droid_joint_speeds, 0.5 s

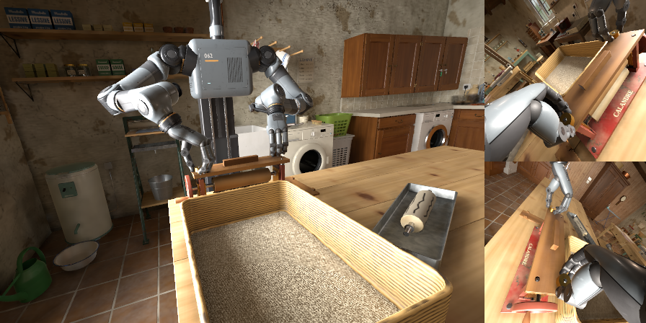R joints 16 57 -27 111 77 -62 -34, 510 -214 972, -2 -1 -100, 40 92 -2, 20, tips 17 29 123, 25 65 125, 6 65 125, -14 58 121. L joints 13 41 -51 126 9 -71 47, 459 67 973, 0 0 -100, -94 34 0, 20, tips 17 -27 123, 25 -64 125, 6 -64 125, -13 -57 121. Torso joints 798. Base. Camera 1149 -296 1163, -91 31 -28, 34 94 -6

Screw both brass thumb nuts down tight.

[-0.42, -0.28, 0.01, 0.36, -1.60, 0.02, 1.96, 0.95, 0.000, 0.000, 0.000, 0.000, 0.000, 0.000, 0.000, 0.000, 0.000, 0.000, 0.000, 0.000, 0.23, 0.34, -0.01, 0.01, 0.80, 0.46, -0.84, 0.96, 0.000, 0.000, 0.000, 0.000, 0.000, 0.000, 0.000, 0.000, 0.000, 0.000, 0.000, 0.000, -0.002, 0.000, 0.000, 0.002]
